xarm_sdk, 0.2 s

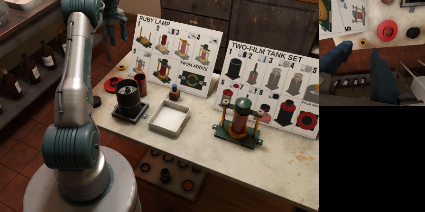R 655 325 186, -5 1 -100, -95 32 5, 50. Base. Camera -276 -473 945, 61 37 -70, 49 -87 -5
arm.set_servo_cartesian([654.7, 324.7, 186.5, 177.0, -0.4, -108.8])
arm.set_gripper_position(470)
base.move(0.0, 0.0, 0.0)

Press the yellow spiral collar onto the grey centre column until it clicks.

arm.set_servo_cartesian([674.0, 342.1, 150.5, 177.5, -0.1, -103.8])
base.move(0.2, -0.2, 0.0)
